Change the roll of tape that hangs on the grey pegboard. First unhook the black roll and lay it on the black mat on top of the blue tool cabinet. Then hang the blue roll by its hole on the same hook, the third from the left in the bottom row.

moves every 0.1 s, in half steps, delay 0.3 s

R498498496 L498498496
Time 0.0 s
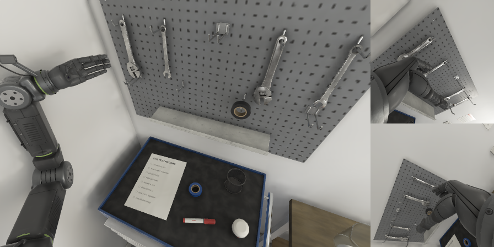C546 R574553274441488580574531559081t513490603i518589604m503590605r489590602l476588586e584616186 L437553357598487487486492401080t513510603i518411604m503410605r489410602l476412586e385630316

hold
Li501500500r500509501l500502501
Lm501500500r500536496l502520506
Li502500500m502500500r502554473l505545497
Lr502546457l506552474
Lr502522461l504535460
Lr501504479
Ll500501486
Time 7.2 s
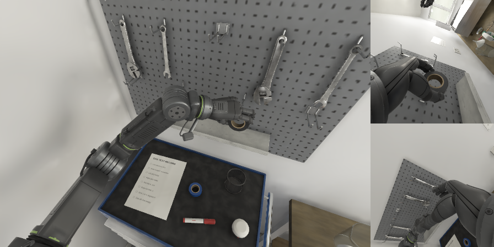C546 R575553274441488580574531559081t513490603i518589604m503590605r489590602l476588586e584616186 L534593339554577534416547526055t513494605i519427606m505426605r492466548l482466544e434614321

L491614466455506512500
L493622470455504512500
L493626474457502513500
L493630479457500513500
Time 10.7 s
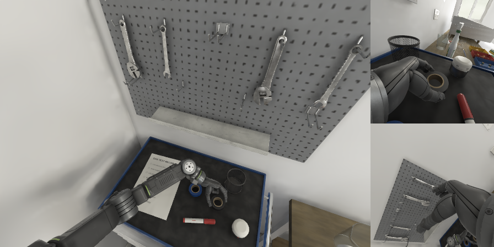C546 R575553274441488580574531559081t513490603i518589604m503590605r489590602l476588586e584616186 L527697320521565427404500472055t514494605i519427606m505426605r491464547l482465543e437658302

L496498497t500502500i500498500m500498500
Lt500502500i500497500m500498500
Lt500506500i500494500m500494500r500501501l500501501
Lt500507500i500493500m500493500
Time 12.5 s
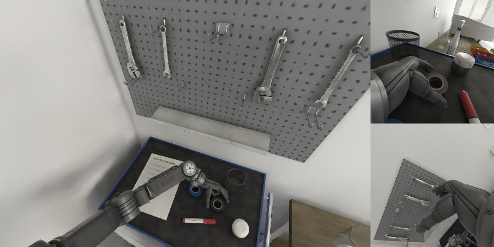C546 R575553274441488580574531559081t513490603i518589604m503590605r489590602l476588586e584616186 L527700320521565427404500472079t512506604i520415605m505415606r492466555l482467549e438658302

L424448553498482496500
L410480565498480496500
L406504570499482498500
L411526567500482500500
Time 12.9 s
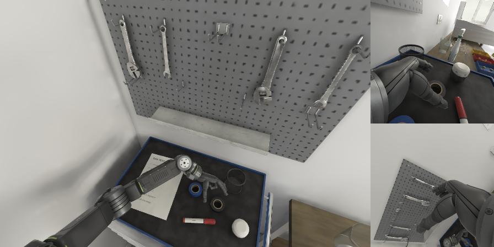C546 R575553274441488580574531559081t513490603i518589604m503590605r489590602l476588586e584616186 L523686323526565429406501467080t512509604i520413605m505413606r492466555l482467550e428658306

L420538558499482503500
L437544540500482504500
L458540524502484504500e469506493
L478526509501490502500
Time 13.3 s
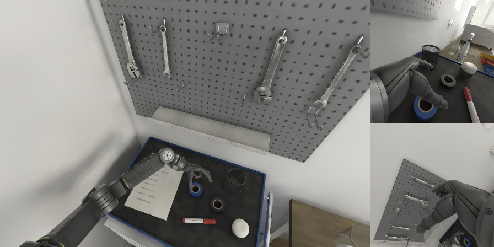C546 R574553274441488580574531559081t513490603i518589604m503590605r489590602l476588586e584616186 L508685336535565432410502456080t512509604i520413605m505413606r492466555l482467550e415659307

hold
L496502500500498500500
hold
hold
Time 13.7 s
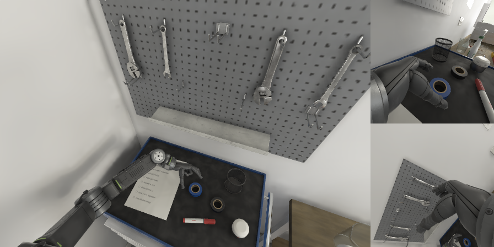C546 R575553274441488580574531559081t513490603i518589604m503590605r489590602l476588586e584616186 L499692342540566436415500447080t512509604i520413605m505413606r492466555l482467550e409660306

L510510484t500496501i500504501m500502500
L519522472t500495501i500503501m500501500
L520536469t500489502i500506501m500504500r500500499l501500499
L515540476t500498500i500501500r500500501l501500500
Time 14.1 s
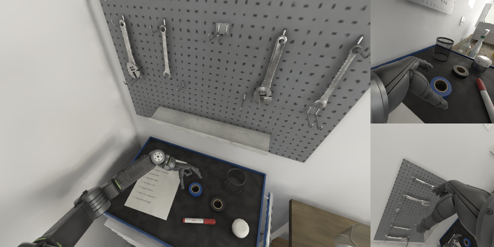C546 R575553274441488580574531559081t513490603i518589604m503590605r489590602l476588586e584616186 L499693342541566436416500446080t512509604i520413605m505413606r492466555l482467550e408660306

L507528487t500494501i500503500r500500499l500500499
L502514495t500504500i500499500r500500501l500501500
Li500499500
Lt500501499i500501500m500502500l500500501
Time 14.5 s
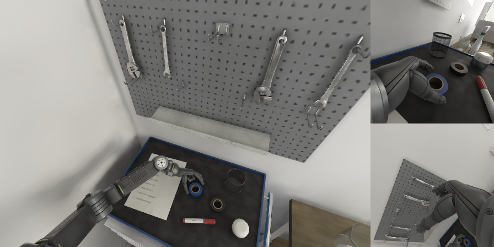C546 R575553274441488580574531559081t513490603i518589604m503590605r489590602l476588586e584616186 L503699337540565436416500446071t512501605i520418606m505417605r492466555l482467550e410663304

Lt500492500i500508500m500508500
L496498497t500491500i500510500m500511500
Lt500491500i500510500m500511500
Lt500501500i500499500m500501500r500500499l500500499
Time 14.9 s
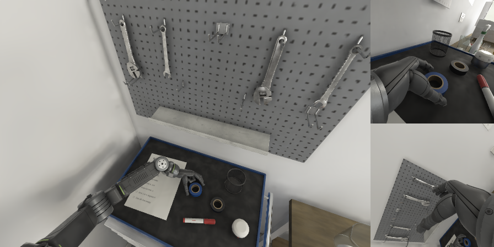C546 R575553274441488580574531559081t513490603i518589604m503590605r489590602l476588586e584616186 L503700337541565436416500446072t512503605i520419606m505418606r492466556l482467550e411663303

Lt500494500i500501500m500502499r500500498
Lt501486500i500503500m500504499r500500497l501500498
Lt501482499i499507500m500508499l501500498
L497494499502500499500t501485499r500500498
L497478499505502497500t501484499i499509500m500510499r500500498l501500498
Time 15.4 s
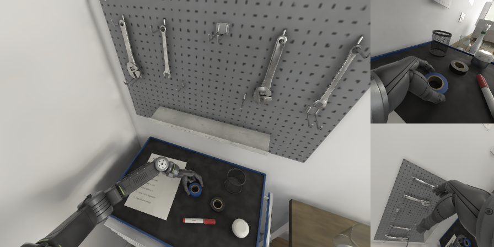C546 R575553274441488580574531559081t513490603i518589604m503590605r489590602l476588586e584616186 L503700337541566436416500446059t512497605i520425606m505426605r492466555l482467550e411664303

L499458498510504497500m500511498r500500498
L502434495520506492500t500484498i500506499m500514498r500500498l500500498
L503416492530510489500t500483498r500500498l500500498
L505404488536512488500
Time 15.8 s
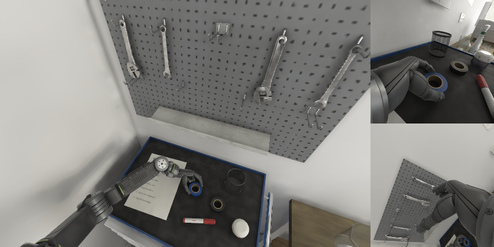C546 R575553274441488580574531559081t513490603i518589604m503590605r489590602l476588586e584616186 L503699337541566437416501447053t513493605i520429606m505425605r492466553l483467548e410663303

L510398488538512487500t499483498m501514498r500500498l500500498
L515392485538512487500
L518390484538512487500e492468524
L522386482539512489500r500499499l500499499
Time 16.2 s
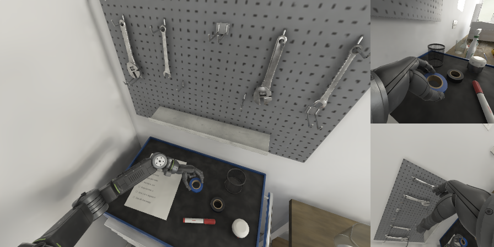C546 R575553274441488580574531559081t513490603i518589604m503590605r489590602l476588586e584616186 L504686336541574446413514452051t513493605i520431605m504426605r492466550l482467545e406661305

L523382483539510489500
L525380483539510489500
L527378482539510489500
L529378482540510490500r500499499l500499499
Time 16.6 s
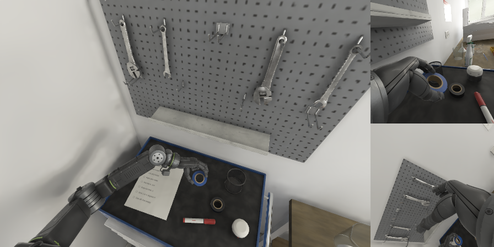C546 R575553274441488580574531559081t513490603i518589604m503590605r489590602l476588586e584616186 L508667334544582463412531464051t513493605i520431605m505426605r492466549l482467544e404656309

L530378484538508491500
L531378486538508491500
L530380489538508491500
L531380490539508493500
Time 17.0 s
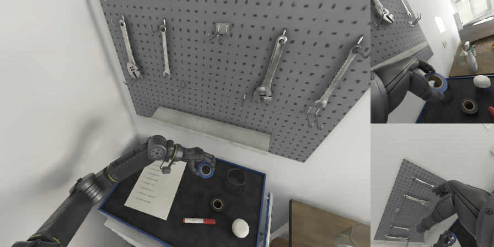C546 R575553274441488580574531559081t513490603i518589604m503590605r489590602l476588586e584616186 L513645332547586481412543479051t513493605i520431605m505426605r492465548l482466543e408648314

L532380492538506496500
L535382498540506495500
L535386502540506495500
L534394509541506497500
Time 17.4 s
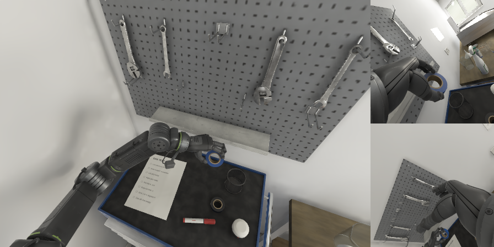C546 R575553274441488580574531559081t513490603i518589604m503590605r489590602l476588586e584616186 L519624331550586500414550495051t513493605i520431605m505426605r492465547l482465543e415637319

L533404516541504497500
L531420524544504497500
L529436530542504498500
L525456534540502499500
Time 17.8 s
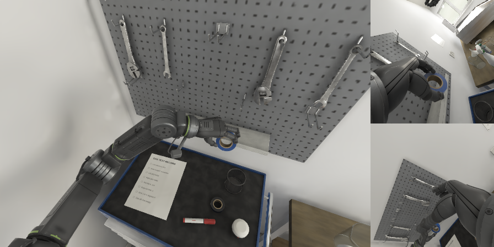C546 R575553274441488580574531559081t513490603i518589604m503590605r489590602l476588586e584616186 L526603332552583519415551511051t513493605i520431605m505426605r492465547l482465543e425623322

L520474535535502498500
L510486524523502497500
L501494511511500499500
hold
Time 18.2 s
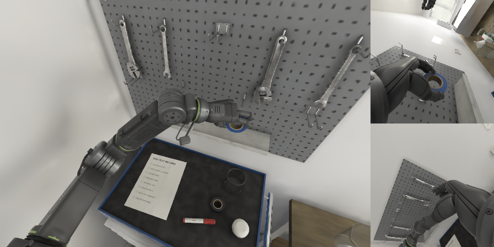C546 R575553274441488580574531559081t513490603i518589604m503590605r489590602l476588586e584616186 L532591337553577536416547525051t513493605i520431605m505426605r492465547l482465543e432613322

hold
hold
hold
hold
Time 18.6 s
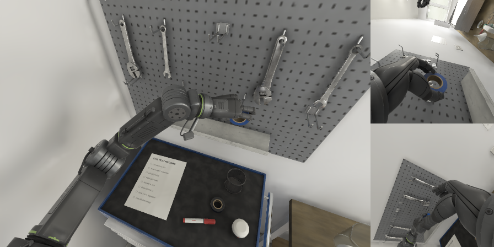C546 R575553274441488580574531559081t513490603i518589604m503590605r489590602l476588586e584616186 L535589342554571545416544531051t513493605i520431605m505426605r492465547l482465543e433612322

L500502513496506500500
L506502529492510502500
L510502536492510502500
L511500535
